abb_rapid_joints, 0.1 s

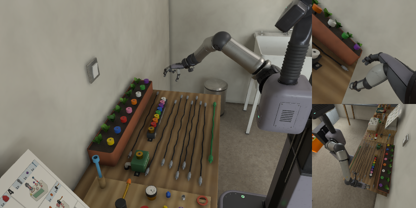R joints 125 12 -42 87 -65 51 69, 584 -414 118, 35 9 -93, 94 -7 34, 66, tips 13 0 104, 20 78 106, 5 79 105, -9 34 56. Torso joints 731. Base. Camera 331 888 808, 22 -80 -56, -97 -23 -5
MoveAbsJ [125.1,11.6,-42.3,86.6,-64.9,50.7,69.2], vmax, fine, tool0;
g_MoveTo 66.1;
Set_thumb [12.5,-0.1,104.3];
Set_index [19.6,78.2,105.5];
Set_middle [5.4,79.0,105.3];
Set_ring [-8.5,33.7,55.7];
Set_torso [730.6];
Set_base [0.0,0.0,0.0];

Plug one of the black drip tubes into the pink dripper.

MoveAbsJ [111.7,9.8,-44.0,64.3,-82.9,45.0,94.7], vmax, fine, tool0;
Set_thumb [12.7,-0.2,104.3];
Set_index [19.5,78.4,105.5];
Set_middle [5.4,79.2,105.3];
Set_ring [-8.6,34.4,55.7];
Set_base [-0.2,0.2,0.0];
